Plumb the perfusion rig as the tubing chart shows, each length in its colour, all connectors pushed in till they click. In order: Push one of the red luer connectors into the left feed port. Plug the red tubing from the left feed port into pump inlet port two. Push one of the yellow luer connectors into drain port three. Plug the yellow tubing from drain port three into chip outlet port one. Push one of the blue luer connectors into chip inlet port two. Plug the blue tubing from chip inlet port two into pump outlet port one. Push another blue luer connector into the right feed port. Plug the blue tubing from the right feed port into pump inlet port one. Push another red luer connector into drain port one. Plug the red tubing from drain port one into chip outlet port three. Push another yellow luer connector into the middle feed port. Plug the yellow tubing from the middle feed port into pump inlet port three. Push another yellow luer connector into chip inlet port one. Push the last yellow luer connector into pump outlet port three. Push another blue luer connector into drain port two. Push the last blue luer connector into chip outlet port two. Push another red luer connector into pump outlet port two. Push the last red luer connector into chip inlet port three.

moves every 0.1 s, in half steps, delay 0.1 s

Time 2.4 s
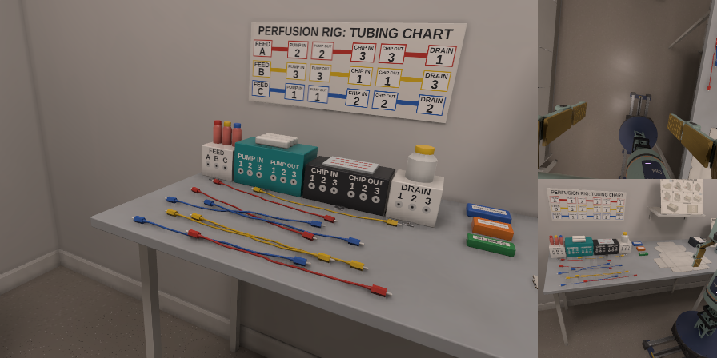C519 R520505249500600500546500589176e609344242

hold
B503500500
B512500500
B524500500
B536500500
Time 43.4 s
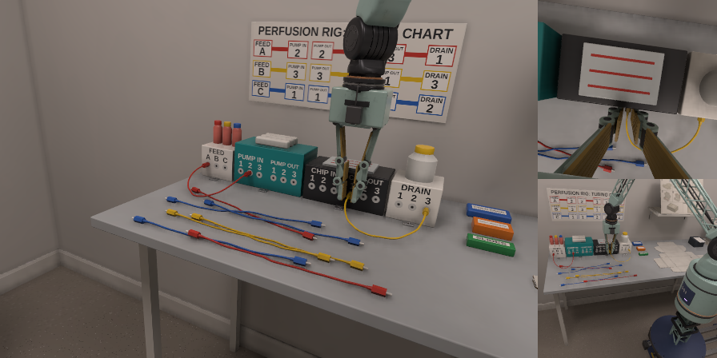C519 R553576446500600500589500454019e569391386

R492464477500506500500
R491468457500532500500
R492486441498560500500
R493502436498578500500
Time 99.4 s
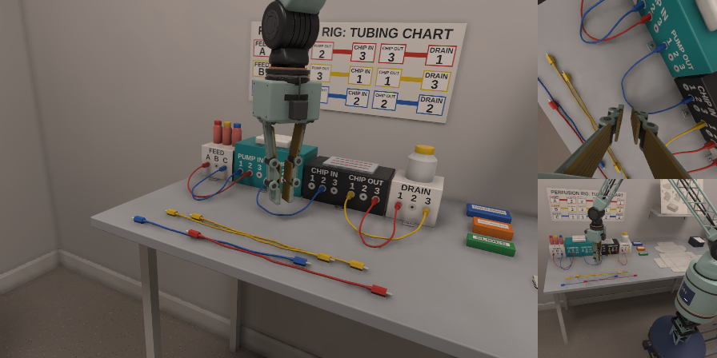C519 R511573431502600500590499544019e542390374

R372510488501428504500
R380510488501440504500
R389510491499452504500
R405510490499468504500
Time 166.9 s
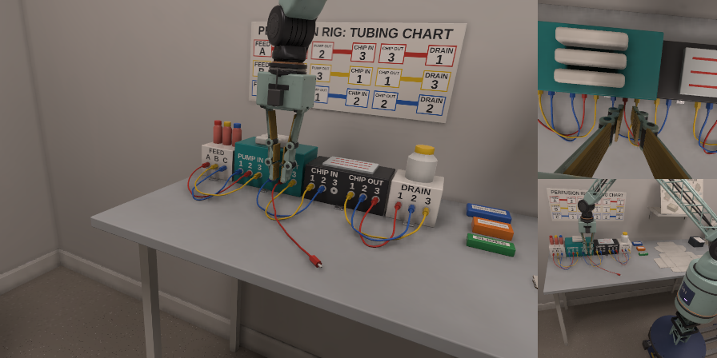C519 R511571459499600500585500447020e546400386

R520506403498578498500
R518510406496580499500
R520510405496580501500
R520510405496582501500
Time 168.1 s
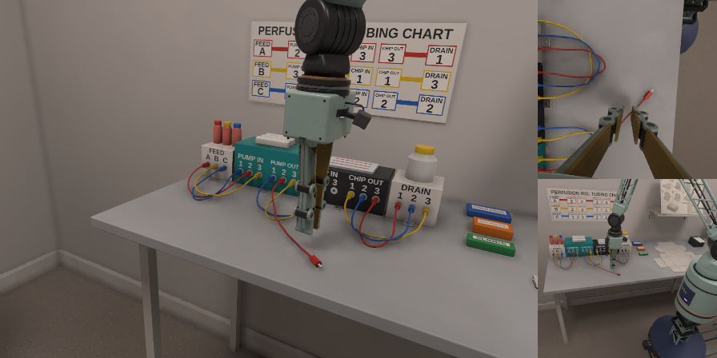C519 R524576399500600501441501419019e544380364

R512506439498516498500
R509504456
R506502479
R503502493496500501500
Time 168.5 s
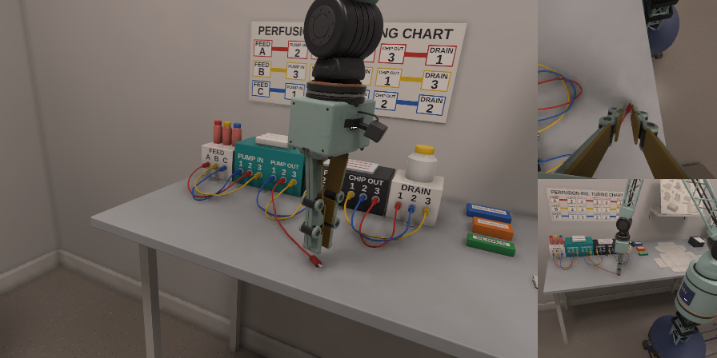C519 R526577387500600502429501430020e542378360

hold
hold
R490516510500500500510
R483532517
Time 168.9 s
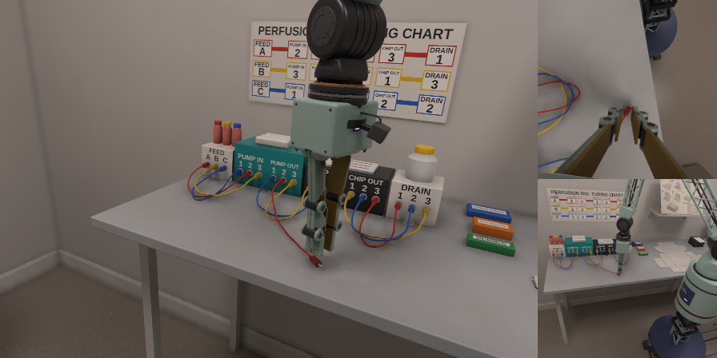C519 R527577385500600500429500430019e542378361

R484540515
R493532505
R498518502500500500500
hold
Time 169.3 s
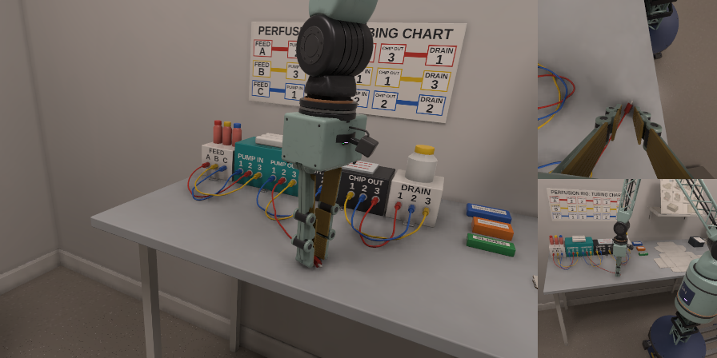C519 R524584387500600500429500430029e538384366

hold
hold
hold
hold
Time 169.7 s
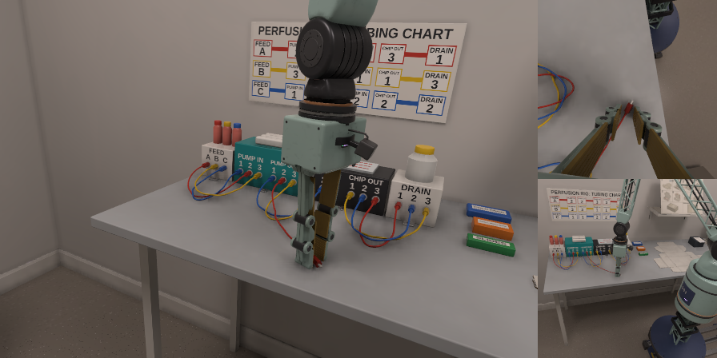C519 R524584388500600500429500430030e538385366

R500504500500500500490
R500504500500500500490
R500504500500500500490
R500502498500500500478
hold
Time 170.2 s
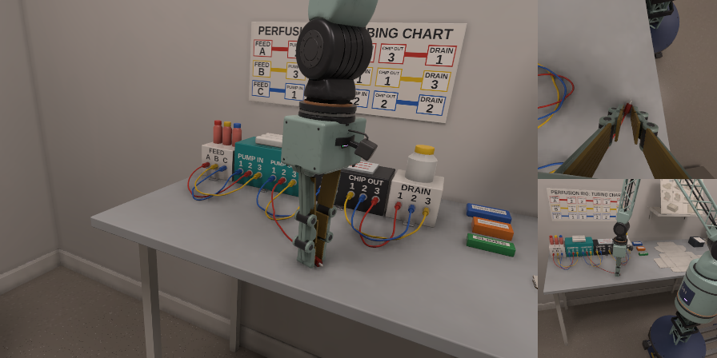C519 R524585388500600500429500430020e538385366

hold
hold
hold
hold
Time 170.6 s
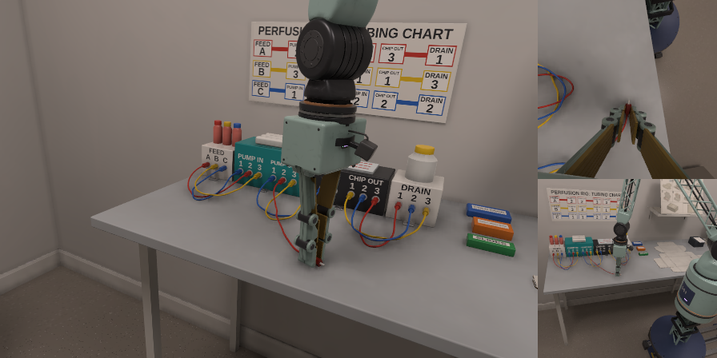C519 R524585387500600500429500430012e538385366

hold
R503492508500498500500
R508472521500496500500
R513460542500480500500
R517462564500454500500
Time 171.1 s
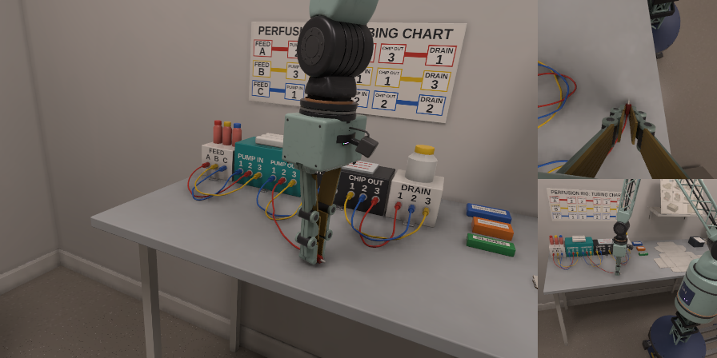C519 R525582389500600500430500429011e540383365

R519474576500434498500
R521482576500426498500
R520488570502424500500
R520490568502422500500
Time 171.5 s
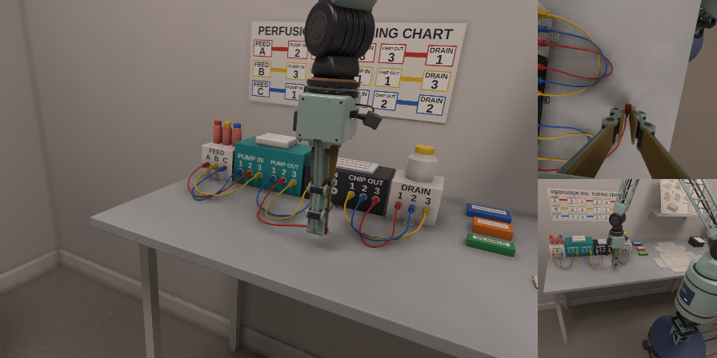C519 R528576403500600499464499407011e548381368

R517490566504424499500
R517490566502424500500
R519490566502424500500
R520488568502424500500
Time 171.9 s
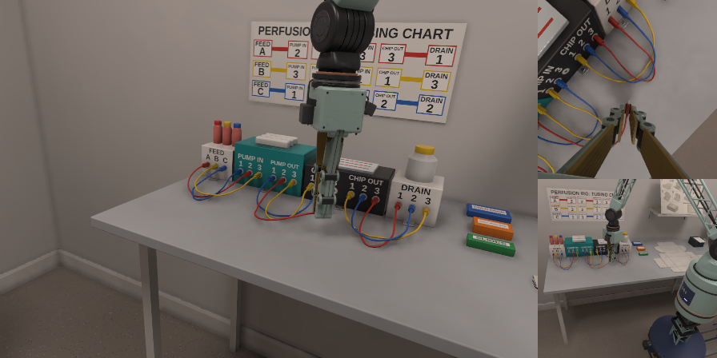C519 R532574415500600499512499401011e553383372

R520488568502424502500
R520488570502422502500
R519490574502424500500
R520500572504438499500
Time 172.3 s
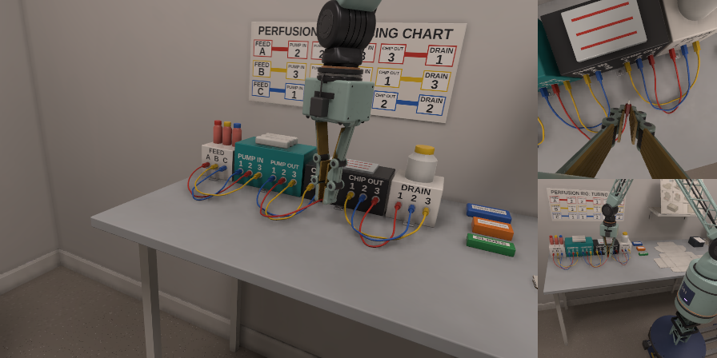C519 R536571431500600499568499427011e559385377

R522514567504456499500
R519526552504474499500
R514532532
R504524513
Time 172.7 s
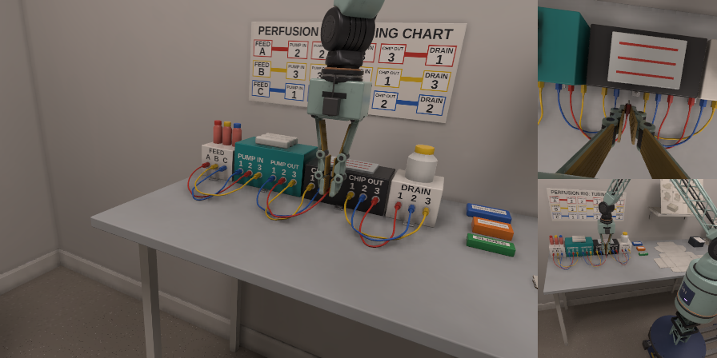C519 R540573445500600498589499454011e562391384

hold
R500500498
hold
hold
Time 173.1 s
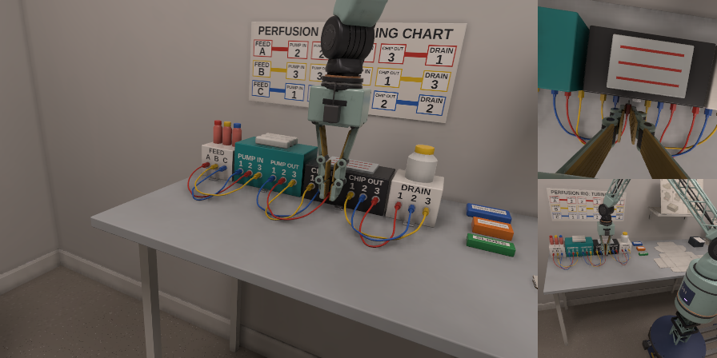C519 R541576446500600500589500455011e562393385

hold
R503500506
R506500511
R507500515
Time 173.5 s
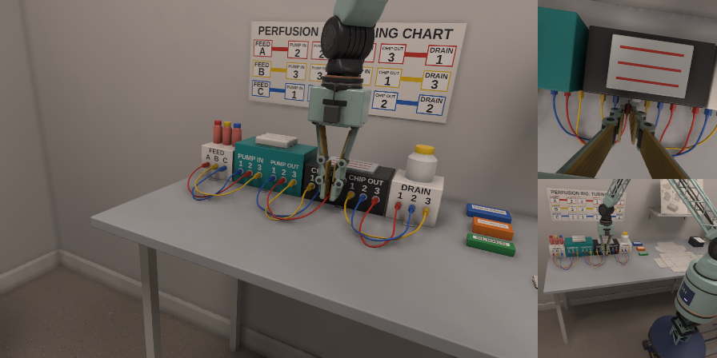C519 R541576447500600500589500455011e562393386

R506500513
R506500511
R506500511502500500500
R506500511
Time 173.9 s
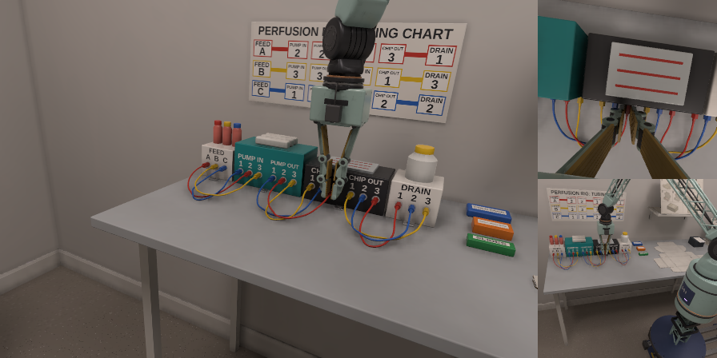C519 R542576449500600500589500455011e563394387

R506502511504500499500
hold
hold
R506502513
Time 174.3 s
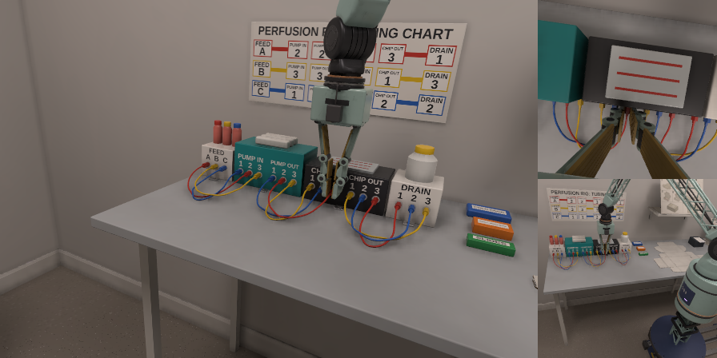C519 R543576450500600501589500455011e563394387

R509500519502500498500
R510502525
R510502525506500497500
hold
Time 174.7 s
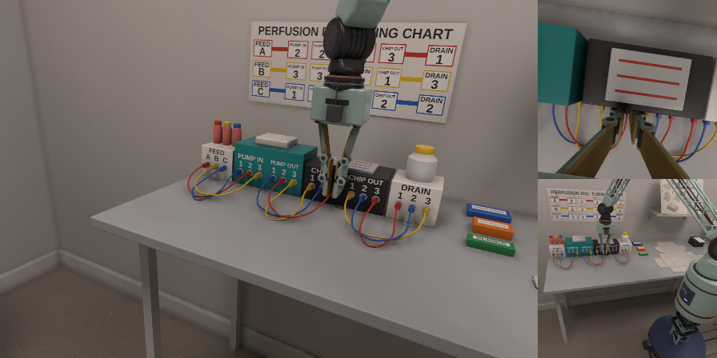C519 R543576451501600500589499455011e563394388

hold
R504500511504500499500
R501500504502500502500
R500500500500500502500
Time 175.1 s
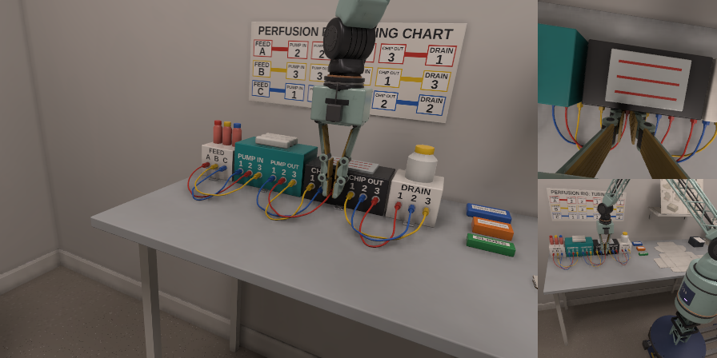C519 R543576451501600500589499455011e563395388

R499500496
R499500496
hold
hold
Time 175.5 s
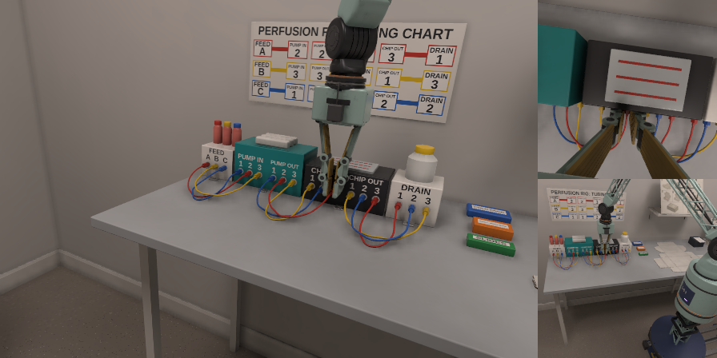C519 R543576451501600501589500455011e563394387

R499498496496500503510
R499500496498500498508
hold
hold
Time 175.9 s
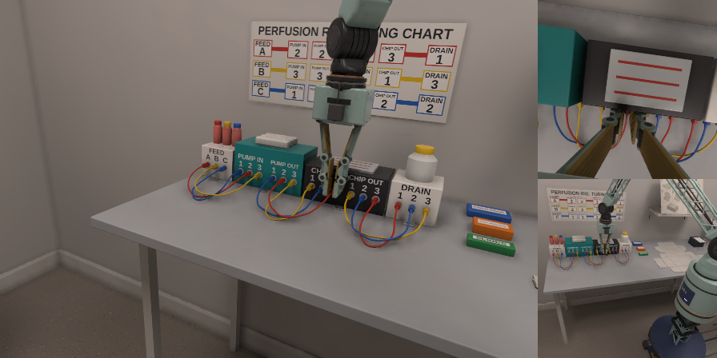C519 R543576451499600499589500455016e564394388

R500496500
R497480496
R495458493
R483430487
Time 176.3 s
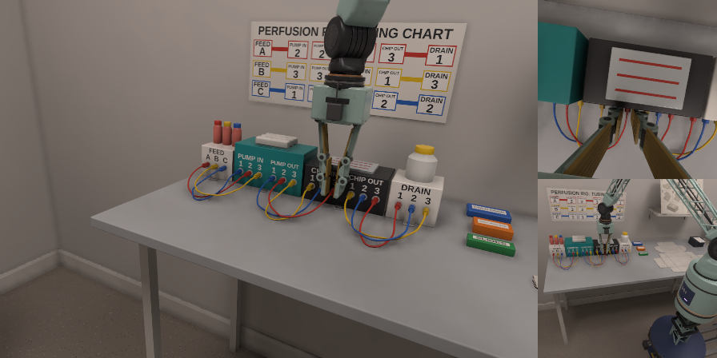C519 R543575451500600500589500455020e564393387

R475418482
R480440487
R491476495
hold
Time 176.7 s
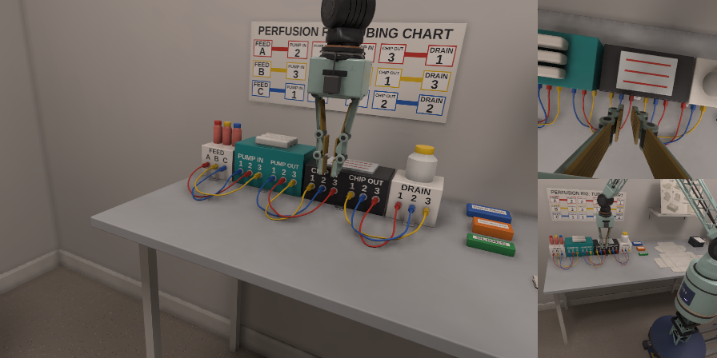C519 R539560448500600501589500455019e563384378

hold
R474474476500500500540
R444448455500502500540
R422424436500500500540
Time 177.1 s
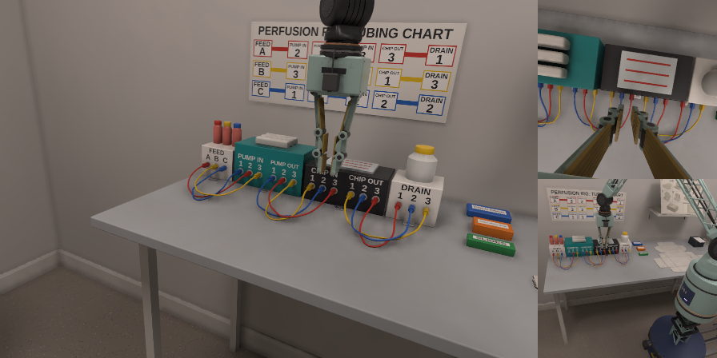C519 R538559447500600500589500455020e563383376

R420426439500500500540
R428436445498500500536
R439444452
R458462469
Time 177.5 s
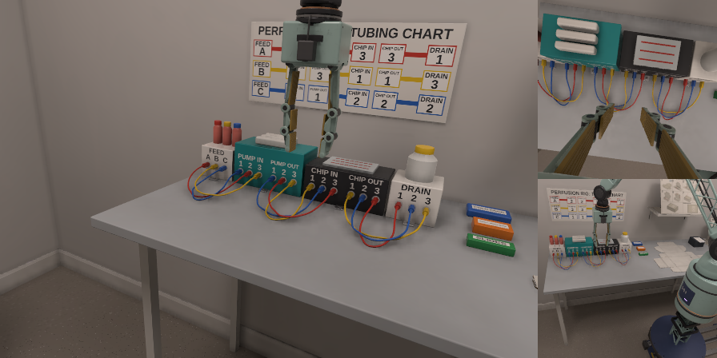C519 R522544434500600501589500455073e556373362

R472474478
R486486490
hold
hold
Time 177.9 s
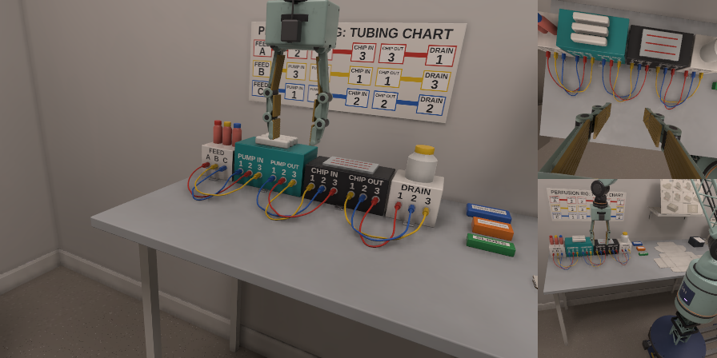C519 R515538429501600501589500455080e554369356

hold
hold
hold
R489510516500500500460
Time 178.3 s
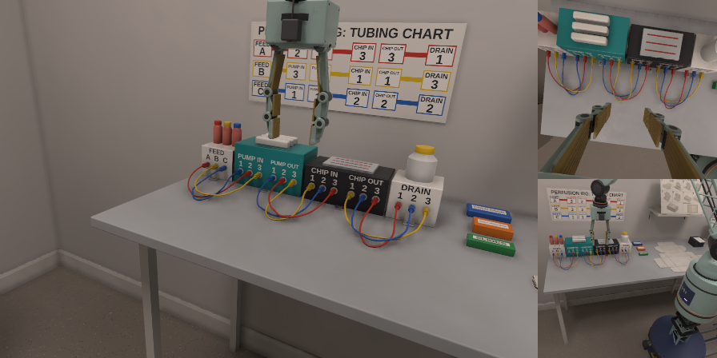C519 R515538429500600500589500455080e554369356

R476520537500500500460
R460536562500500500460
R452544575500500500460
R446548586502500500460
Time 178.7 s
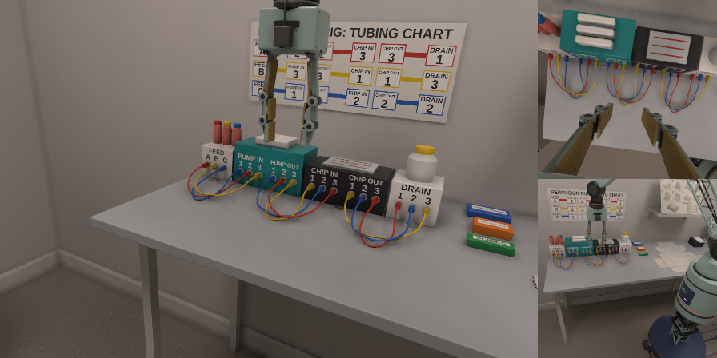C519 R511542436500600499589499455064e551375362

R444550589502500502469
R442550589
R443552591
R443552591
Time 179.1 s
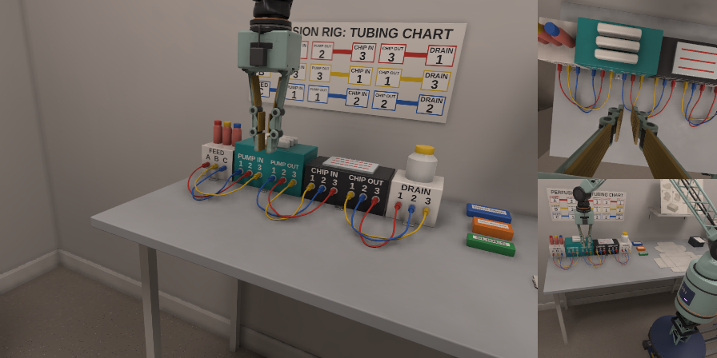C519 R500552453501600498589498455019e542391376

R445550591
R445550591
R446552586
R459558566
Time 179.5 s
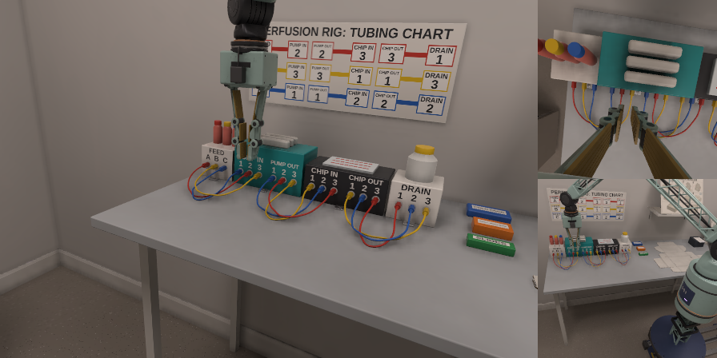C519 R488562472501600497589498455019e535411388

R473560541
R487552520
R497540509
R502522502
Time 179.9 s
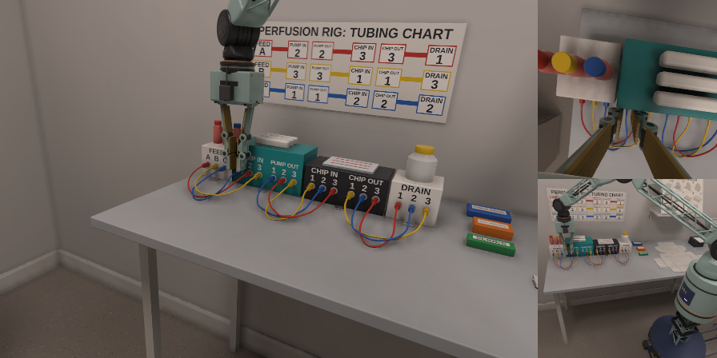C519 R481573481501600498589498455019e530427395

hold
hold
hold
hold
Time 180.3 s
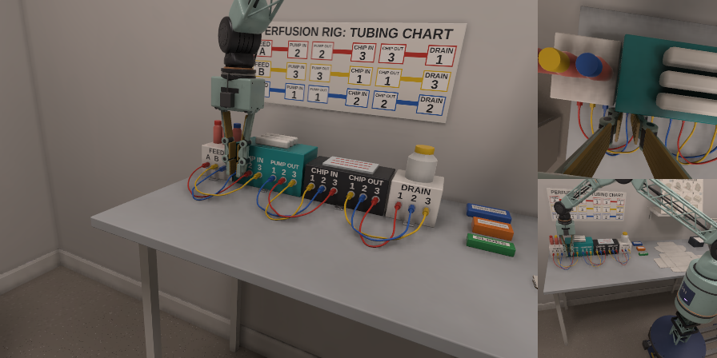C519 R482576482500600500589500455019e530427396

R500500500500500500481
hold
hold
hold
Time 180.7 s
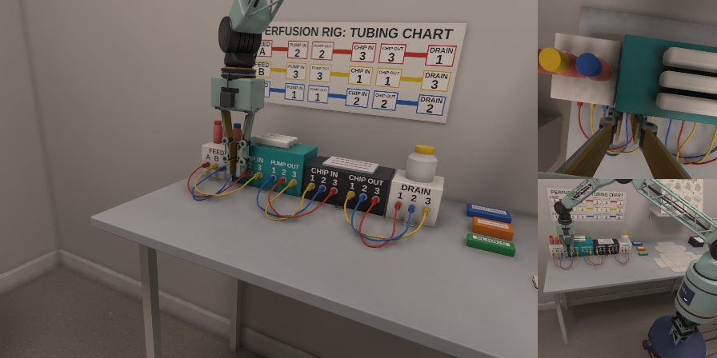C519 R482576482500600500589500455014e530427396

hold
hold
hold
hold
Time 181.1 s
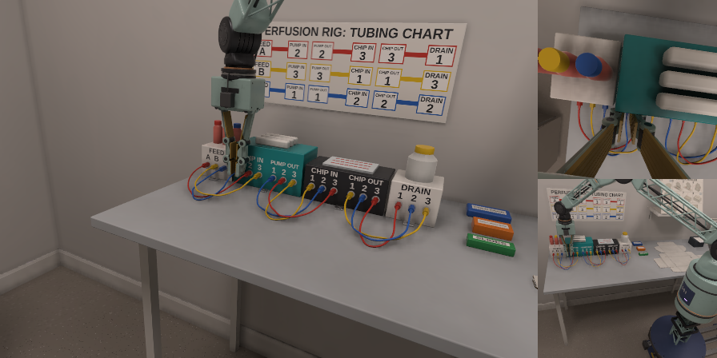C519 R482576482500600500589500455011e530427396

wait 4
R502500502
R503500504502500500500
R506500509504500497500
R507502515506500497500
R510502521
R512502524506500499500
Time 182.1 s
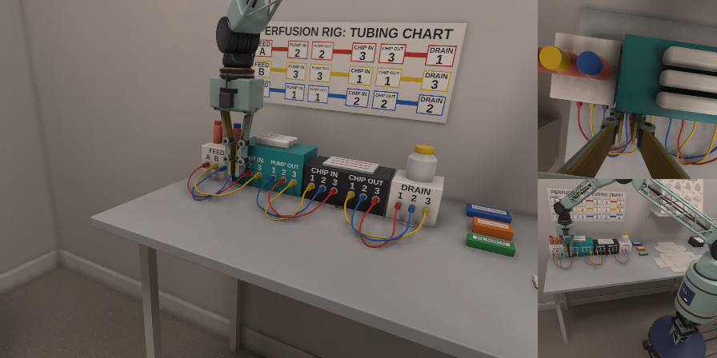C519 R482576482501600501589499455011e529427395

hold
hold
R504500513504500499500
R501500506500500502500
R500498500
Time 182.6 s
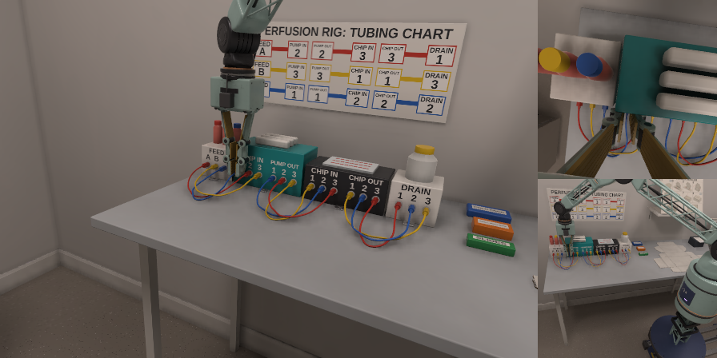C519 R482576482501600500589500455011e530427396

R500500498500500500500
hold
R502500500500500498500
hold
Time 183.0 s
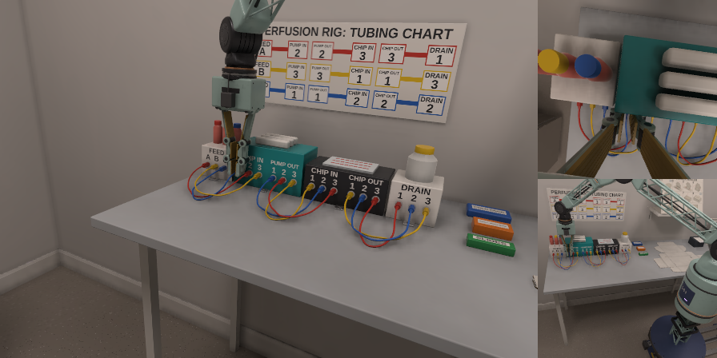C519 R482576482500600500589500455011e530427396

hold
R502500498500500500510
R500500498500500500508
hold
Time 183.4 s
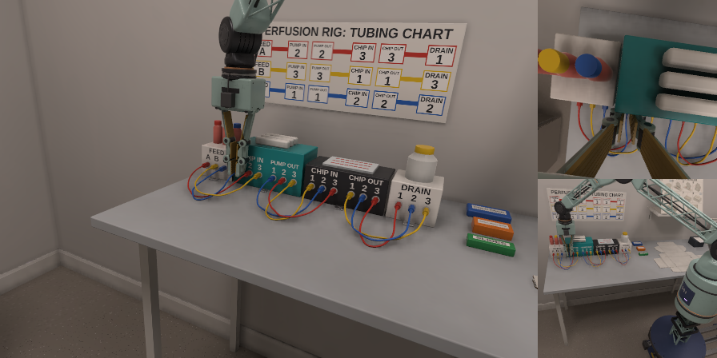C519 R482576482500600500589500455011e530427396

hold
R500488498
R499470496
R494442489
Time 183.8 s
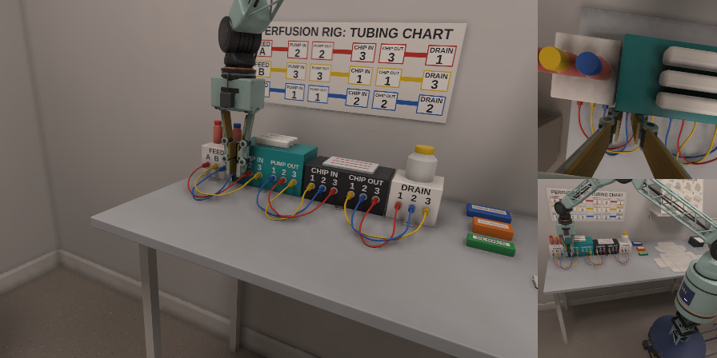C519 R481576481500600500589500455020e530426395

R488418478
R488424476
R494458487
hold
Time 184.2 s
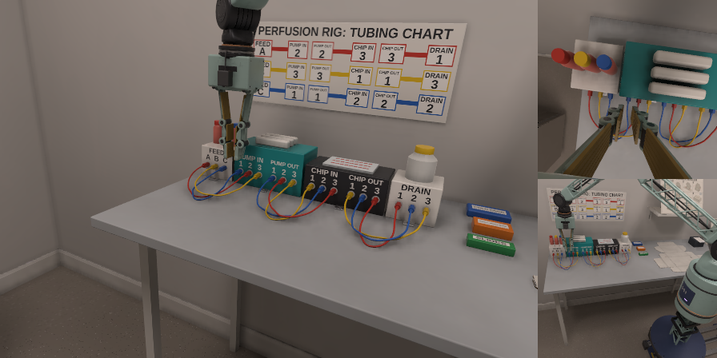C519 R480561478499600501589501455020e531416390

hold
hold
R498474466500500500540
R496448430500500500540
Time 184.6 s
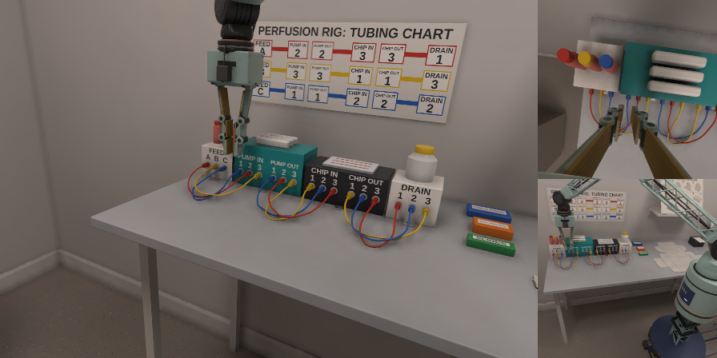C519 R480560477500600500589500455020e531416389

R495422401500500500540
R495424401500500498540
R497434409498500498540
R497442421496500499532
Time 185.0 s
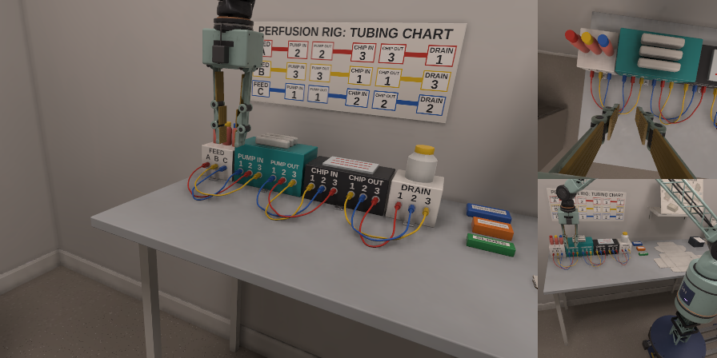C519 R479548461499600501589501455048e533398376

R499460445
R498476464
R499488482
hold
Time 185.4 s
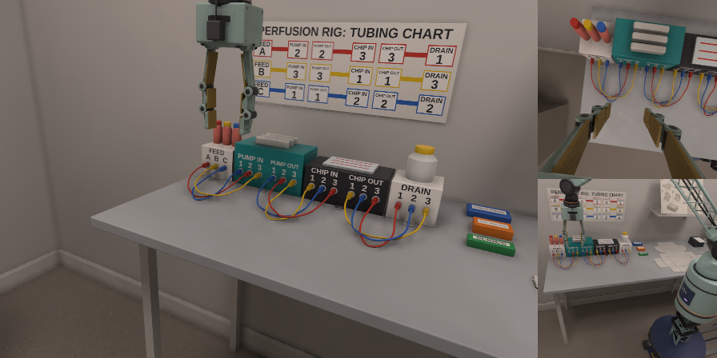C519 R478538448499600501589501455080e534387366

R500500500498500498500
hold
hold
hold
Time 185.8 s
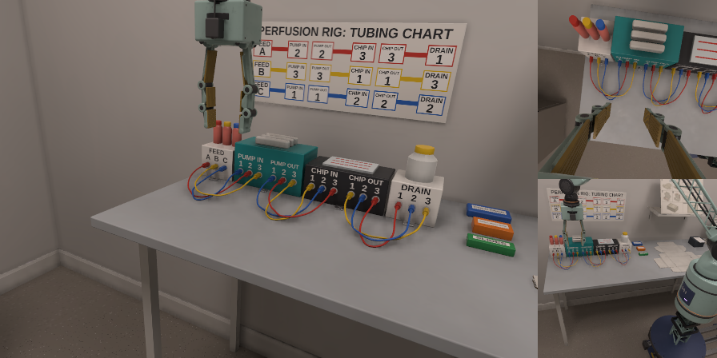C519 R478538447500600500589500455080e534387366

hold
hold
hold
hold
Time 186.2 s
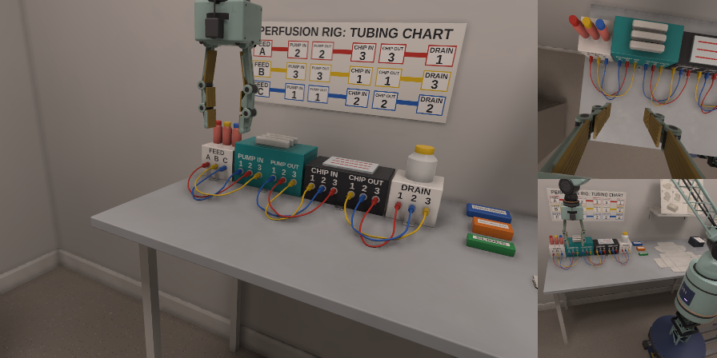C519 R478538447500600500589500455080e534388367

hold
hold
hold
hold
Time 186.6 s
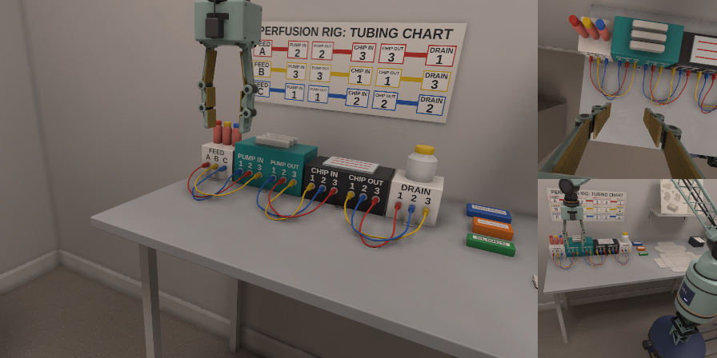C519 R478538447500600500589500455080e534388367

done
